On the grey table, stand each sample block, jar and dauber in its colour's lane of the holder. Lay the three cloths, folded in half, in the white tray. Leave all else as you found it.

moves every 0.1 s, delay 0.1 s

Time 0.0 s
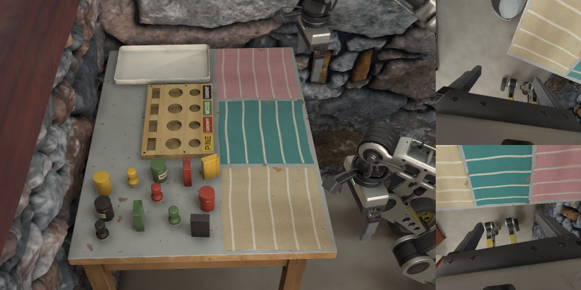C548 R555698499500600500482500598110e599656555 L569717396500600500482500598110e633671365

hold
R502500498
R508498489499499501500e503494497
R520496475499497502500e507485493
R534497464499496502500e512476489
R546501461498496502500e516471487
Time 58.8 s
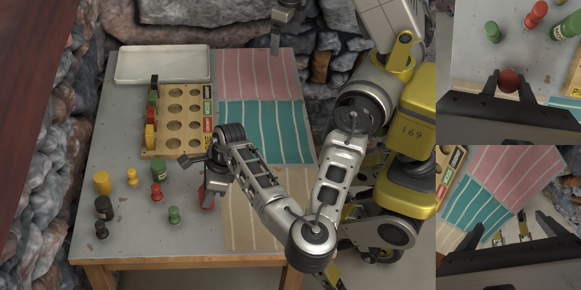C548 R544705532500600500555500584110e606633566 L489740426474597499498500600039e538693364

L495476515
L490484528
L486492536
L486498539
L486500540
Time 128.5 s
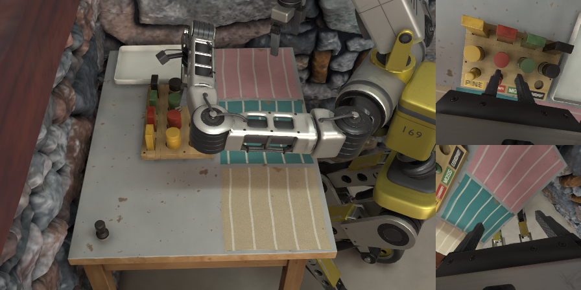C548 R544705532500600500555500584110e605633566 L471727494474597500498500600033e494683421

L480500460
L480500460
L481500461
L481501460
L481500460499500500503
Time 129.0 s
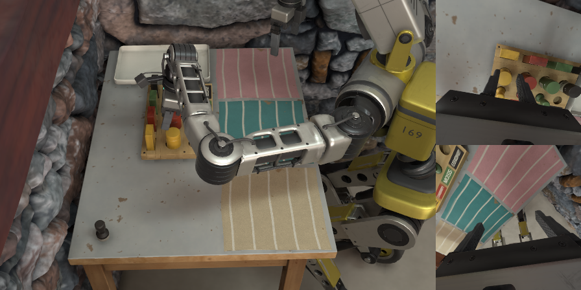C548 R544705532500600500555500584110e606633566 L460727472474597500498499600036e499685403

L481500460
L481500461
L481500460
L481500460
L481500460e511499484
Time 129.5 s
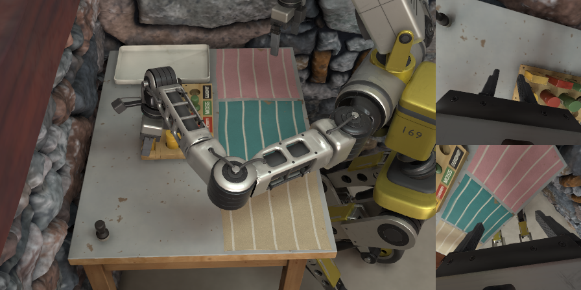C548 R544705532500600500555500584110e606633566 L449727450474597500498500600039e505687391

L480500461
L480500461
L481501460500500500503
L481500460
L481499460
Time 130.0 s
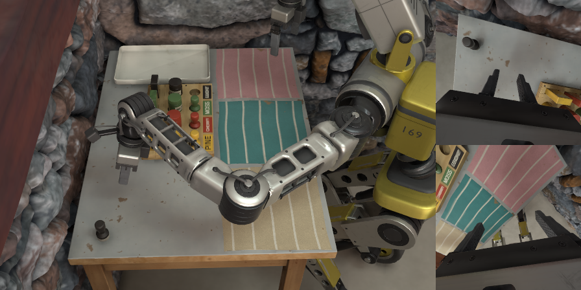C548 R544705532500600500555500584110e605633566 L439727428475597500498500600042e509688385

L481500461
L481500461
L484501466
L487503473
L491505483
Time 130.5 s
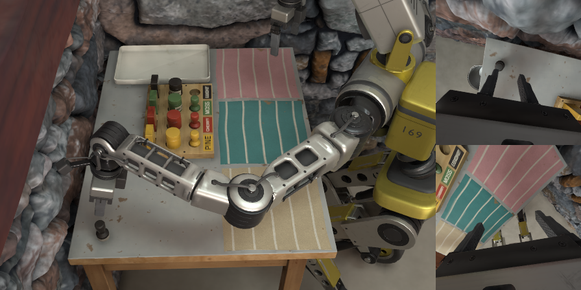C548 R544705532500600500555500584110e605633566 L429727407475597500498500600042e510688385

L496506493
L499504498
L500502499
hold
L500501500
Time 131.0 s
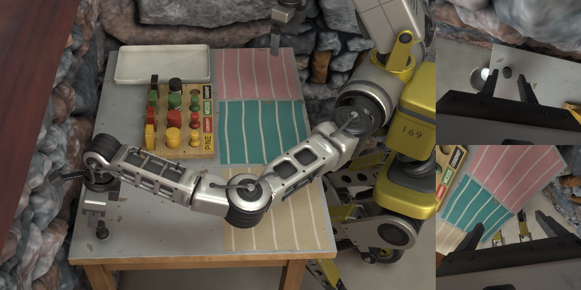C548 R544705532500600500555500584110e605633566 L427729404474597500498500600042e510689385

hold
hold
L500502500
L500506500
L500512500
L500516500
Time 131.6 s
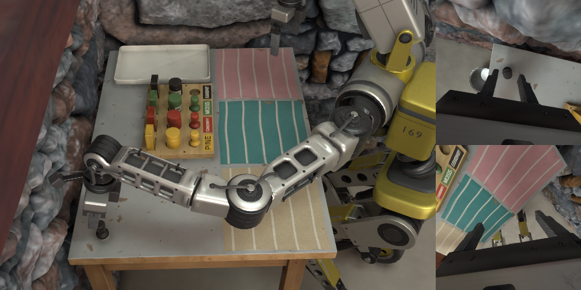C548 R544705532500600500555500584110e605633566 L427731404474597500498500600042e510689384

L500518501
L500518501
L499518501
L499517501
L500514500
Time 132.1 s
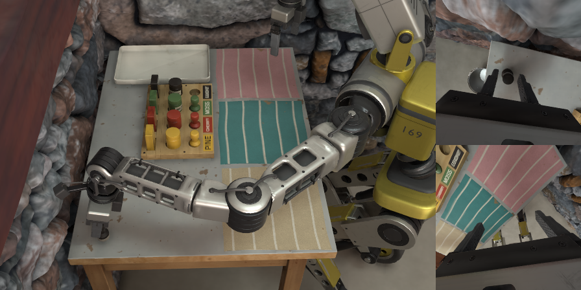C548 R544705532500600500555500584110e605633566 L427741404474597499498500600042e510692384

L500508500
L500503500
hold
L500500500500500500468
hold
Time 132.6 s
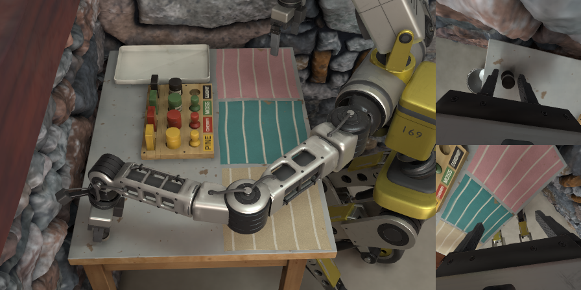C548 R544705532500600500555500584110e605633566 L427744404474597500498500600042e510692384

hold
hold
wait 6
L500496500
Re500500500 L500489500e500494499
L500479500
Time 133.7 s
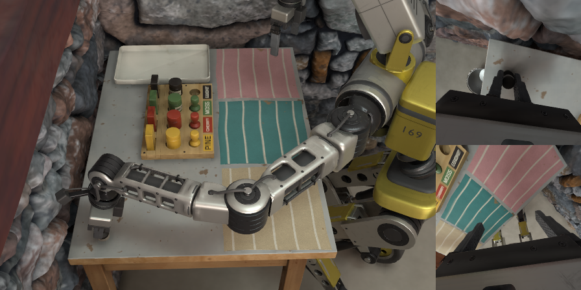C548 R544705532500600500555500584110e605633566 L427743404474597500498500600023e510691384

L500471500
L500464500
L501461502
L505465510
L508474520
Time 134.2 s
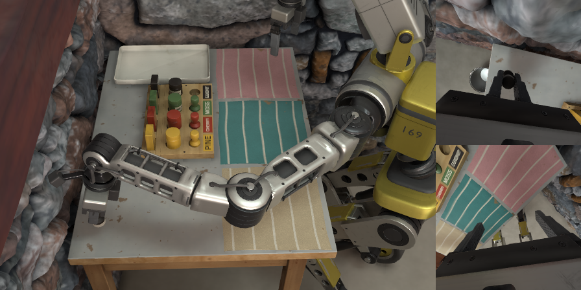C548 R544705532500600500555500584110e605633566 L427725405474597500498500600009e509687386

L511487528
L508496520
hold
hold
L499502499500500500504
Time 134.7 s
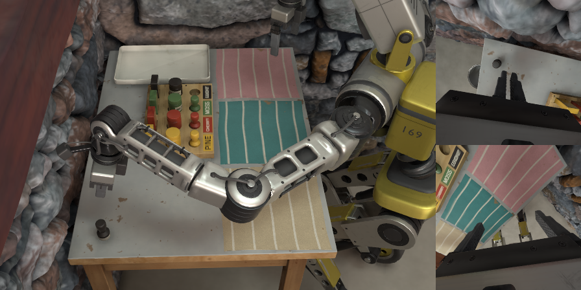C548 R544705532500600500555500584110e605633566 L431720414474597499498500600010e509686386

L499503497500500500512
L498507493
L496510490500500500511
L495512488
L495513488500500500509
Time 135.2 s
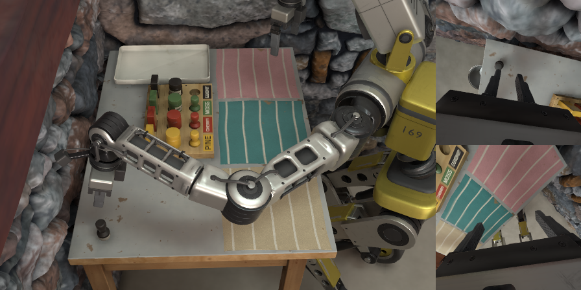C548 R544705532500600500555500584110e605633566 L430723411474597499498500600033e509687385

L495513488
L496511490500500500503
L497507493
L499504496
L500502498
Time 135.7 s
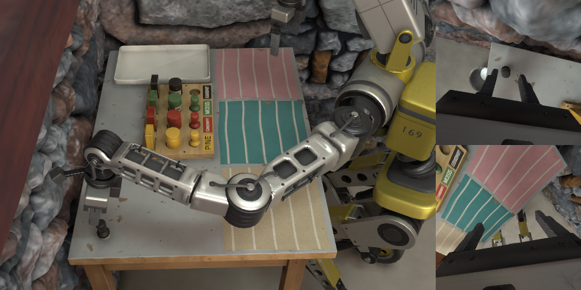C548 R544705532500600500555500584110e605633566 L427729405474597499498500600044e509689385

L500501499
hold
hold
L500502500
L500506500
L500512499
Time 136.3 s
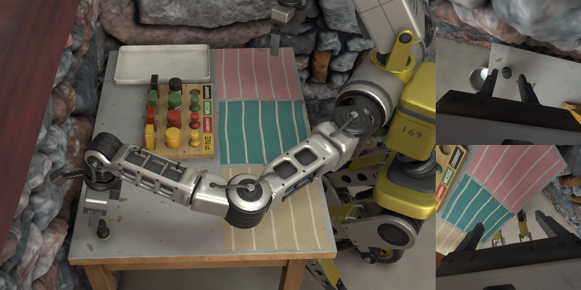C548 R544705532500600500555500584110e605633566 L427730405474597499498500600044e510689385

L500516499500500500497
L500518500
L500519500500500500497
L500518500
L500517500
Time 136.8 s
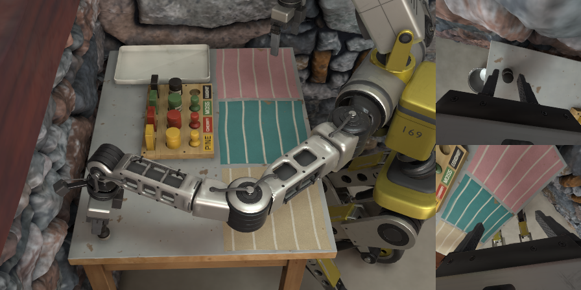C548 R544705532500600500555500584110e605633566 L427739405474597499498500600040e510691384

L500513500
L500508500
L500504500
hold
hold
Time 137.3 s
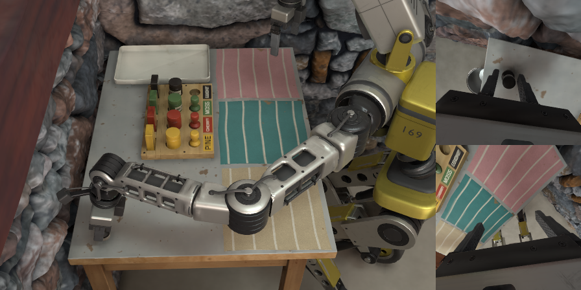C548 R544705532500600500555500584110e605633566 L427744405474597499498500600040e510692384

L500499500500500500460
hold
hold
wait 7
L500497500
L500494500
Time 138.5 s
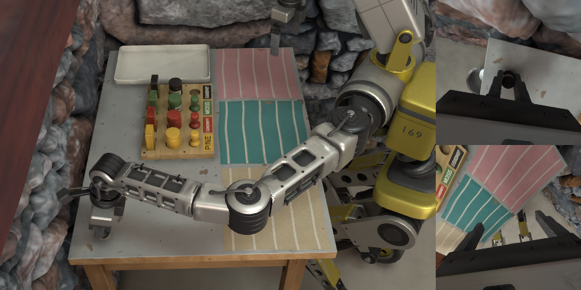C548 R544705532500600500555500584110e605633566 L427744405474597499498500600023e510692384

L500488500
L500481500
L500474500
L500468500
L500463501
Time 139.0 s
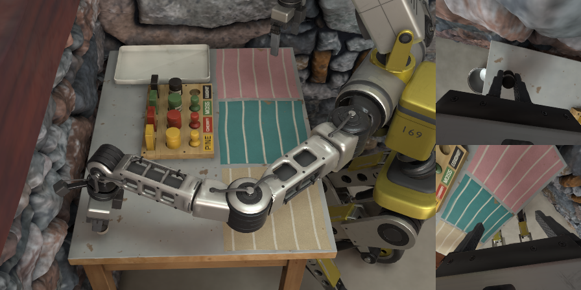C548 R544705532500600500555500584110e605633566 L427734405474597500498500600023e510690384

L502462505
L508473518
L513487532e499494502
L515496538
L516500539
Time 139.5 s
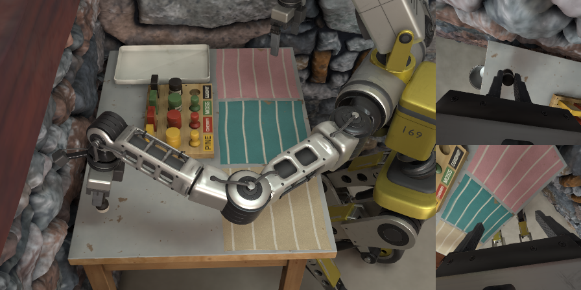C548 R544705532500600500555500584110e605633566 L431720414474597499498500600023e509687386

L517502540
L516501540
L516500540
L517501540
L517501540
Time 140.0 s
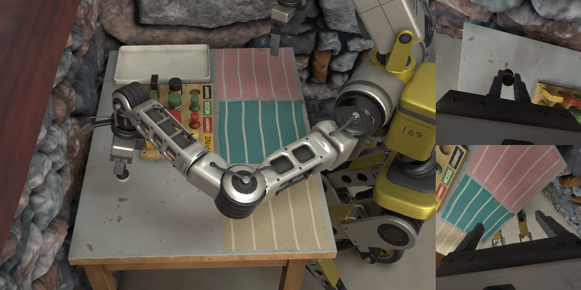C548 R544705532500600500555500584110e605633566 L441720436474597499498500600023e505687391

L516501540e491494515
L516501540
L516500540
L517501539
L517501539
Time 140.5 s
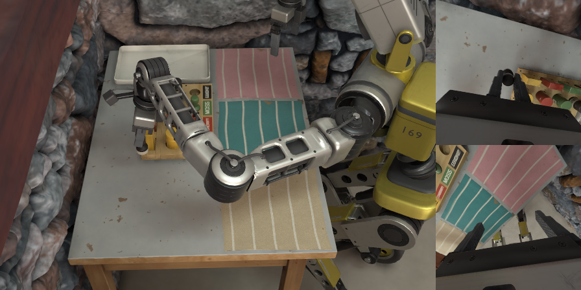C548 R544705532500600500555500584110e606633566 L450721459474597499498500600023e500685400

L516500540
L516500540
L516501540
L516501540e492496530
L516501540e494495529
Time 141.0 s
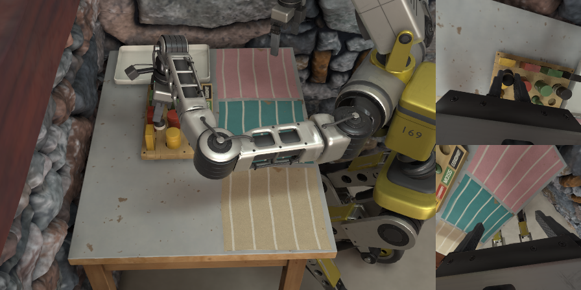C548 R544705532500600500555500584110e606633566 L459721481474597499498500600023e495683416

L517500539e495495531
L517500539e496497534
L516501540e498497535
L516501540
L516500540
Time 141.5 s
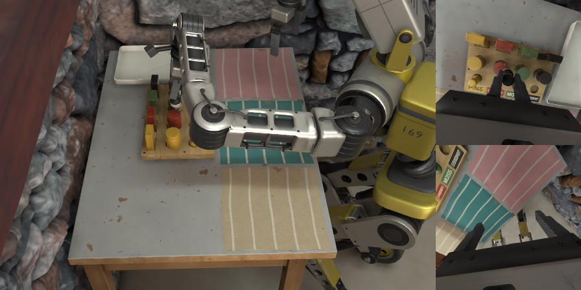C548 R544705532500600500555500584110e605633566 L468722503475597499498500600023e493681435

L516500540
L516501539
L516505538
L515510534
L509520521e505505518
